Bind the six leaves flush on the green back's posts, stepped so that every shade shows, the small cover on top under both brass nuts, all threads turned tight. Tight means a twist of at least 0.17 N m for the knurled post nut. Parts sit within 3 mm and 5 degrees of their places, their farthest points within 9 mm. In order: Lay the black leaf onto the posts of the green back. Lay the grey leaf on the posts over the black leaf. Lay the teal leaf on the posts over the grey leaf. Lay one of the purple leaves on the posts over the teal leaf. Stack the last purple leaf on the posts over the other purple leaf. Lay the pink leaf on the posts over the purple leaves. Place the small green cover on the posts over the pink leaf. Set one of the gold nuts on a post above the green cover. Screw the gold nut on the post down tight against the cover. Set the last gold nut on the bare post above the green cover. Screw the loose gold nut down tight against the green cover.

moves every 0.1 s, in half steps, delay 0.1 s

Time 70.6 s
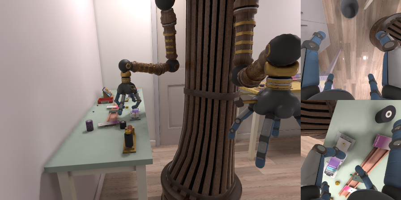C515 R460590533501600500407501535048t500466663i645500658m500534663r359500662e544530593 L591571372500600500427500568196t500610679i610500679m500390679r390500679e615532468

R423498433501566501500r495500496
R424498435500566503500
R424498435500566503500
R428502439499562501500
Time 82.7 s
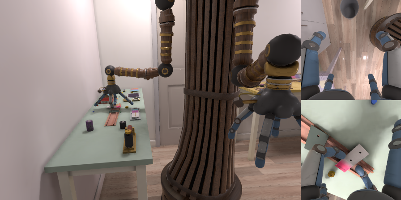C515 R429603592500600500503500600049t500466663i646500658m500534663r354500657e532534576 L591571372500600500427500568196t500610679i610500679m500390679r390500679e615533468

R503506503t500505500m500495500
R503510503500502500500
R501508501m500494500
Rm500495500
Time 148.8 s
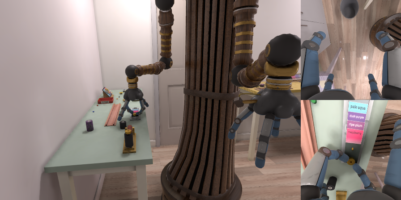C515 R475599531500600501582500443024t500478663i646500658m500522663r354500657e536524615 L591571372500600500427500568196t500610679i610500679m500390679r390500679e615532468

R501500501500528500500t500505500m500495500
R501500501500556500500
R501498501500576500500t500505500m500495500
R501498501500590500500t500500499i499500501m500498498r501500501
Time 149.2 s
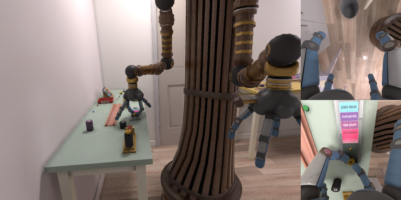C515 R475599531501600500562500422018t500482663i646500658m500519664r354500657e542525611 L591571372500600500427500568196t500610679i610500679m500390679r390500679e615532468

R500500500500596500500t500500498i494500505m499496496r507500506
R500500500500596500500i493500506
R501500501500594500500t500504499i492500506m499495498r508500506
R500500503500594500500t500504499i492500506r508500506
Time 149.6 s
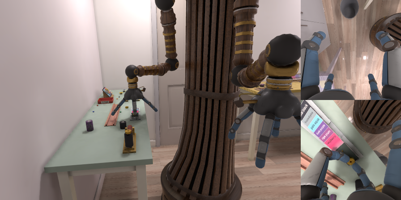C515 R475599531500600500493500400018t500481662i640500662m500518662r360500662e550527603 L591571372500600500427500568196t500610679i610500679m500390679r390500679e615532468

R500500503500596500500i492500506r508500506
R501502501500596500500i492500505r508500505
R501502501500596500500i493500504r506500504
R500502503500594500500i495500503r505500503
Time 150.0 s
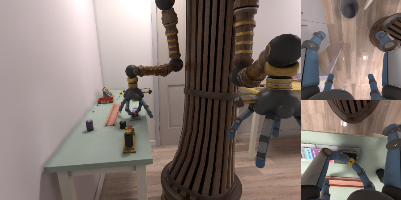C515 R475599531500600500427500432017t500482663i630500669m500518663r370500669e556528596 L591571372500600500427500568196t500610679i610500679m500390679r390500679e615532468

R500502503500594500500
R500502503500594500500
R500502503500582500500
R500502503500562500500
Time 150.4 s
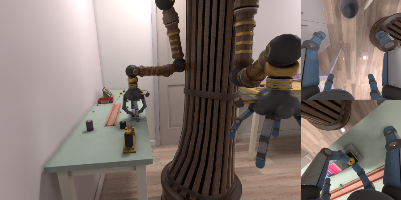C515 R475599531500600500400500497017t500482663i627500671m500518663r373500671e561528590 L591571372500600500427500568196t500610679i610500679m500390679r390500679e615532468

R500502503500534500500
hold
R500502503499500499500
hold
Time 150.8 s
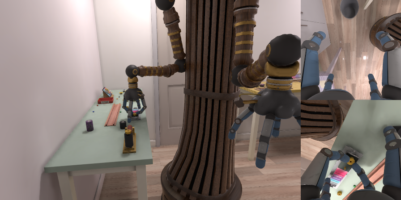C515 R475599531500600500402500519017t500482663i627500671m500518663r373500671e562528588 L591571372500600500427500568196t500610679i610500679m500390679r390500679e615532468

hold
R501500501500472500500t500503498i499500500m500497498
R503500503500444500500t500501499i499500500m500499499
R501500504500422500500t500499500i501500500m501501500
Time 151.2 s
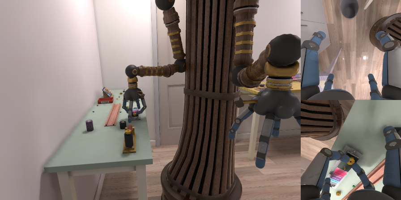C515 R475599531500600500400500505017t500482663i626500672m499518663r373500671e561528590 L591572372500600500427500568196t500610679i610500679m500390679r390500679e615532468

R500500503500410500500t500498500i501500500m501502500
R500500500500404500500t500497500m501502500
R501500501500404500500t500497500m500503500
R501500501500406500500t500497500i504500497m500503500r496500497e470496535
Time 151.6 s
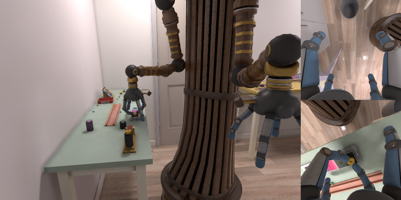C515 R475599531500600500420500440021t500480663i627500671m500520663r373500671e556528597 L591571372500600500427500568196t500610679i610500679m500390679r390500679e615532468

R501498501500406500500i511500492r489500492
R500498503500404500500i514500490m500501500r486500490
R500500503500404500500i512500491r487500491
R501500501500406500500i508500494
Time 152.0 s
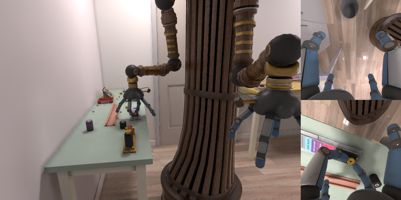C515 R475599531500600500482500402026t500477663i639500663m500522663r361500663e549527604 L591571372500600500427500568196t500610679i610500679m500390679r390500679e615532468

R501500501500406500500i505500496r496500496
R500498503500406500500r498500498
R501498501499408499500r498500498
R501500501497420500500t500501500i501500499r497500497
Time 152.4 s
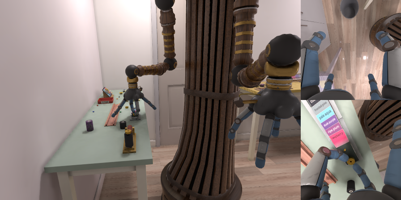C515 R475599531500600501553500415026t500477663i645500658m500522663r358500661e541525611 L591571372500600500427500568196t500610679i610500679m500390679r390500679e615532468

R500502500499438501500r495500496
R499502501500464500500
R501500501r497500497
hold
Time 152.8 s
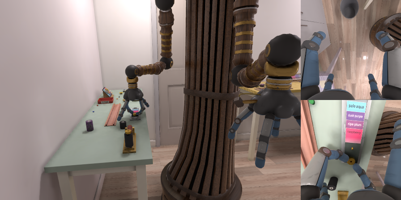C515 R475600531501600500582500442025t500478663i646500658m500522663r354500658e537524614 L591571372500600500427500568196t500610679i610500679m500390679r390500679e615532468

hold
R501500504499528501500t500503500m500497500
R500500503500556500500t500505500m500495500
R503498500500576500500t500505500m500495500
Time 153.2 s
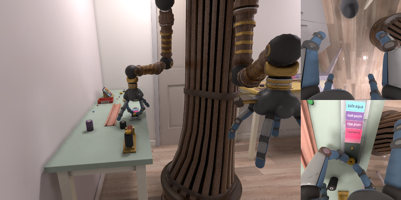C515 R475600531500600500572500430022t500480663i646500658m500521663r354500657e540524612 L591571372500600500427500568196t500610679i610500679m500390679r390500679e615532468

R501498501501590501500t500501500m500498499
R500500500500596500500t500502497i496500504m500496496r504500504
R500500500500596500500t500502497i492500506r507500506
R501500501500594500500t500504498i492500506m499495498r508500506
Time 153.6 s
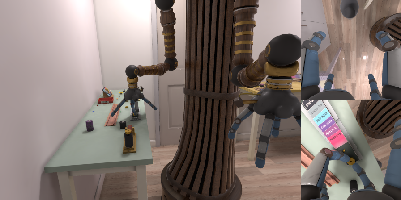C515 R475599531500600500511500401018t500481663i644500659m501519663r355500659e549526605 L591571372500600500427500568196t500610679i610500679m500390679r390500679e615532468

R501498501500594500500i492500506r507500506
R501498501500596500500i492500506r508500506
R501500501500596500500i493500505r508500506
R501500501500594500500i492500505r503500502
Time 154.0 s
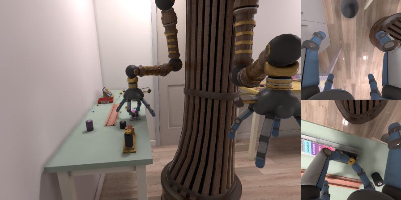C515 R475599531500600500440500420018t500482663i634500667m500519663r365500667e555527598 L591571372500600500427500568196t500610679i610500679m500390679r390500679e615532468

R499500501500594500500m500496497r502500501
R499500501500594500500
R501500501500592500500i498500501r503500502
R501500501500582500500r504500502
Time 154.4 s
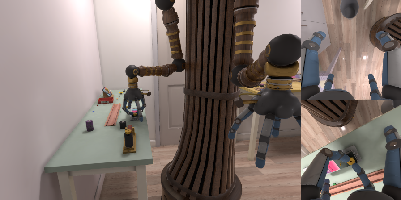C515 R475599531500600500402500480018t500482663i628500671m500519663r369500669e560528591 L591571372500600500427500568196t500610679i610500679m500390679r390500679e615532468

R500500503500564500500
R500500503499534501500
R499500501499510501500
hold
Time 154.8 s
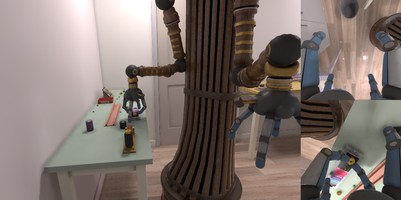C515 R475599531500600500402500520018t500482663i626500671m500519663r373500671e563528588 L591571372500600500427500568196t500610679i610500679m500390679r390500679e615532468

hold
R500500503499472499500t500502499m500498499
R500498503500444500500t500501500m501500500
R500498503500424500500t500499500m501501500
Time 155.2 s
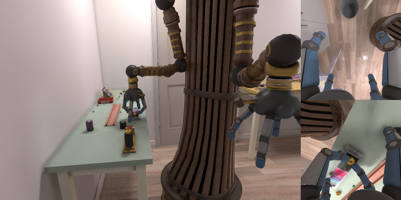C515 R475599531500600500400500505017t500482663i626500671m499519663r373500671e561528590 L591572372500600500427500568196t500610679i610500679m500390679r390500679e615532468

R500500503500410500500t500497500m500503500
R501500501500406500500t500497500m500503500
R501500501500404500500t500497500m500503500
R501500501500404500500t500498500i509500494r491500494
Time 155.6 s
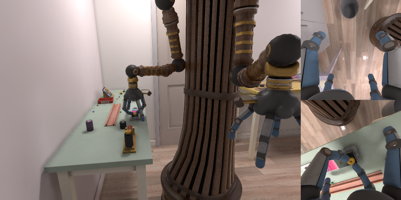C515 R475599531500600500420500441022t500479663i626500671m500521663r373500671e556527597 L591571372500600500427500568196t500610679i610500679m500390679r390500679e615532468

R501500501500406500500i513500491r487500491e467498532
R501500501500406500500i515500490r487500491
R501500501500404500500i511500492r490500492
R500498503500406500500i506500495r493500495
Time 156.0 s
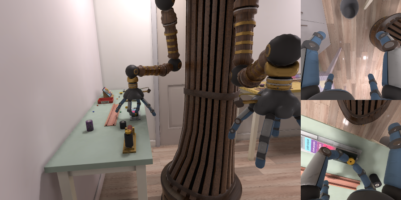C515 R475599531500600500481500402025t500478663i641500662m500523663r360500662e549527604 L591571372500600500427500568196t500610679i610500679m500390679r390500679e615532468

R500498503500406500500i502500498
R500500500500406500500i505500496r498500498
R501500501500408500500i505500496
R500500503499420501500r499500499
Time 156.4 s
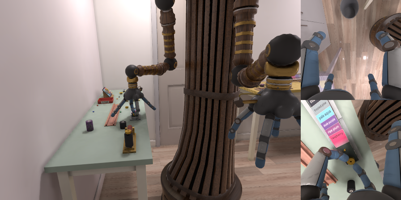C515 R475599531501600501552500415025t500478663i644500659m500523663r355500658e541525611 L591571372500600500427500568196t500610679i610500679m500390679r390500679e615532468

R501500501499436501500
R501500501500464500500
hold
hold
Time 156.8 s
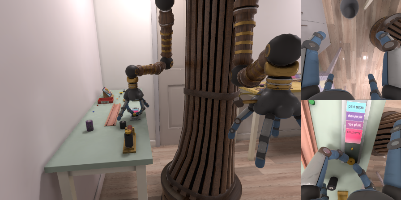C515 R475599531500600500581500442025t500478663i645500659m500523663r354500657e537524614 L591571372500600500427500568196t500610679i610500679m500390679r390500679e615532468

R501500501500528500500t500503500m500497500
R501500501500556500500t500506500m500495500
R501498501500578500500m500495500
R500498500500590500500t500501499m500498499
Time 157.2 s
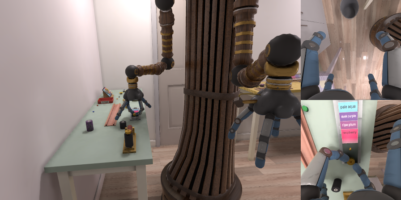C515 R475600531500600500561500421019t500482664i645500659m500520664r354500657e543525610 L591571372500600500427500568196t500610679i610500679m500390679r390500679e615532468

R501500499500594500500t500502497i499500501m500496496r505500504
R501500501500594500500i496500504r507500506
R501500501500596500500t500504498i494500505m499496498r508500506
R501498501500596500500i494500505r508500506
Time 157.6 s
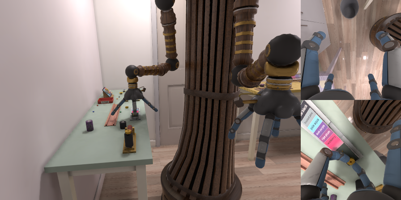C515 R475600531500600500492500400018t500482663i642500661m501519663r359500661e551527603 L591571372500600500427500568196t500610679i610500679m500390679r390500679e615532468

R501498501500594500500i494500504r508500506
R500500500500594500500r507500505
R500500500500596500500i496500503r507500505
R500500503500596500500i494500504r507500504
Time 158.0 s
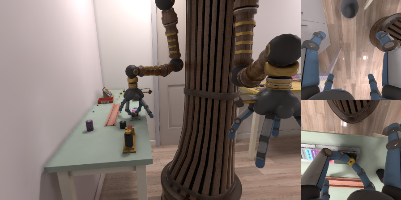C515 R475599531500600500427500432018t500482663i635500667m500519663r368500668e557528596 L591571372500600500427500568196t500610679i610500679m500390679r390500679e615532468

R500500503500594500500
R501500501500592500500
R501500501500580500500i497500502
R499500501500564500500
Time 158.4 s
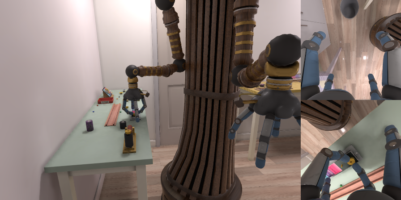C515 R475599531500600500401500490018t500482663i630500670m501519663r374500671e561528591 L591571372500600500427500568196t500610679i610500679m500390679r390500679e615532468

R500500503500536500500
hold
hold
hold
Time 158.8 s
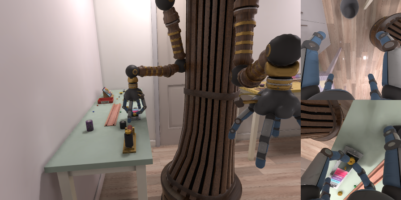C515 R475599531500600500402500520018t500482663i628500671m501519663r374500671e563528588 L591571372500600500427500568196t500610679i610500679m500390679r390500679e615532468

Rm497495497
hold
R499502501
hold
hold
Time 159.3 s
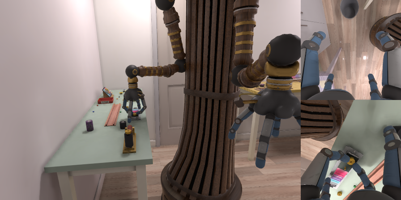C515 R475599531500600500402500519018t500482663i628500671m501519663r374500671e562528588 L591571372500600500427500568196t500610679i610500679m500390679r390500679e615532468

R500500503500478500500t500502498m498497498
R500498503500452500500t500501499m499499499
R500498503500432500500t500499500m501501500
R500500503500422500500t500498500m502502500
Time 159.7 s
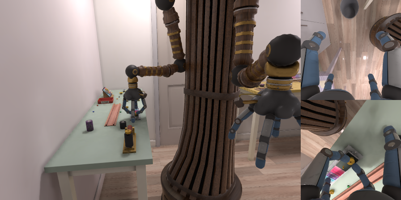C515 R475599531500600500401500487018t500482663i628500671m499519663r374500671e560528591 L591572372500600500427500568196t500610679i610500679m500390679r390500679e615532468

R500500503500418500500t500497500m501503500
R500500503500416500500t500497500m500503500
R499500501500416500500t500497500i504500497r495500497
R500500500499418499500i511500492r489500493e473498530
